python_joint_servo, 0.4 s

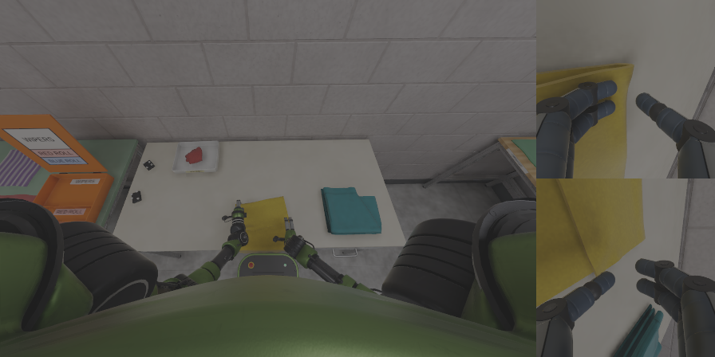R joints -46 -29 96 -12 -57 49, 330 -103 879, 82 4 -57, 57 3 82, 21, tips 0 -20 145, 12 18 146, -12 18 147. L joints -28 -14 63 -129 -45 -36, 435 161 833, 67 7 -74, 74 8 67, 20, tips 0 19 145, 12 -17 146, -12 -18 147. Torso joints 837. Base. Head 0 62. Camera 95 0 1824, 47 0 -88, 0 -100 0
right.servo_j([-0.804, -0.500, 1.675, -0.214, -0.993, 0.855])
right.gripper.move(0.021)
right.move_thumb(0.000, -0.020, 0.145)
right.move_index(0.012, 0.018, 0.146)
right.move_middle(-0.012, 0.018, 0.147)
left.servo_j([-0.485, -0.251, 1.095, -2.251, -0.787, -0.630])
left.gripper.move(0.020)
left.move_thumb(0.000, 0.019, 0.145)
left.move_index(0.012, -0.017, 0.146)
left.move_middle(-0.012, -0.018, 0.147)
torso.move(0.837)
base.move(0.000, 0.000, 0.000)
head.move(-0.001, 1.083)

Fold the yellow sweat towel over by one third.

right.servo_j([-0.803, -0.501, 1.675, -0.213, -0.994, 0.854])
right.move_thumb(0.000, -0.020, 0.146)
left.servo_j([-0.462, -0.236, 1.083, -2.301, -0.758, -0.603])
left.gripper.move(0.021)
left.move_thumb(0.000, 0.020, 0.145)
left.move_index(0.012, -0.019, 0.147)
left.move_middle(-0.012, -0.018, 0.146)
head.move(-0.002, 1.083)
